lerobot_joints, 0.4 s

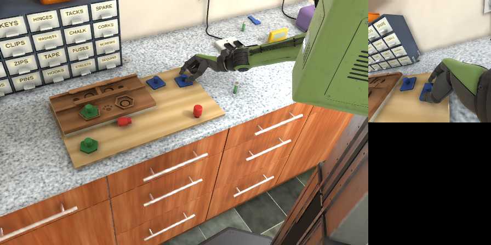R joints -23 40 81 1 109, 417 -420 952, 63 49 -61, 61 -79 -1, 21, tips 15 22 124, 15 72 126, 6 44 74, -10 40 66. Torso joints 927. Base. Camera 255 571 1722, 10 -69 -71, -97 -23 8
{"j1.pos": -23.4, "j2.pos": 40.2, "j3.pos": 80.8, "j4.pos": 1.3, "j5.pos": 108.6, "grip.pos": 22, "thumb_x.pos": 15.1, "thumb_y.pos": 21.7, "thumb_z.pos": 124.3, "index_x.pos": 15.2, "index_y.pos": 71.9, "index_z.pos": 125.9, "middle_x.pos": 5.8, "middle_y.pos": 43.9, "middle_z.pos": 74.4, "ring_x.pos": -9.8, "ring_y.pos": 40.0, "ring_z.pos": 65.9, "t1.pos": 927.4, "forward.pos": 0.0, "left.pos": 0.0, "turn_left.pos": 0.0}

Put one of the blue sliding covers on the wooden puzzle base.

{"j1.pos": -23.5, "j2.pos": 40.3, "j3.pos": 81.0, "j4.pos": 1.2, "j5.pos": 108.6, "grip.pos": 8, "thumb_x.pos": 15.1, "thumb_y.pos": 32.7, "thumb_z.pos": 124.3, "index_x.pos": 15.2, "index_y.pos": 65.4, "index_z.pos": 124.9, "middle_x.pos": 5.7, "middle_y.pos": 44.0, "middle_z.pos": 74.5, "ring_x.pos": -9.8, "ring_y.pos": 40.7, "ring_z.pos": 65.8, "t1.pos": 927.3, "forward.pos": -0.1, "left.pos": 0.0, "turn_left.pos": 0.0}
